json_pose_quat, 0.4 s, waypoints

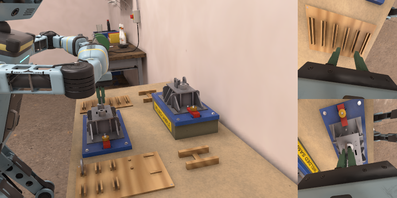R 434 -52 167, -1 -1 -100, -100 1 1, 6. L 427 381 130, 0 -1 -100, -100 -1 0, 43. Base. Camera 413 -1138 536, 20 92 -33, 97 -24 -7
{"right": {"position": [0.434, -0.052, 0.167], "rotation": [0.005, 0.704, -0.710, 0.000], "gripper": 0.006}, "left": {"position": [0.427, 0.381, 0.130], "rotation": [0.004, 0.709, -0.705, 0.000], "gripper": 0.043}, "base": [0.000, 0.000, 0.000]}

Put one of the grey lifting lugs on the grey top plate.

{"right": {"position": [0.447, -0.004, 0.147], "rotation": [0.001, 0.707, -0.707, 0.001], "gripper": 0.000}, "left": {"position": [0.427, 0.381, 0.129]}, "base": [0.001, 0.000, 0.000]}
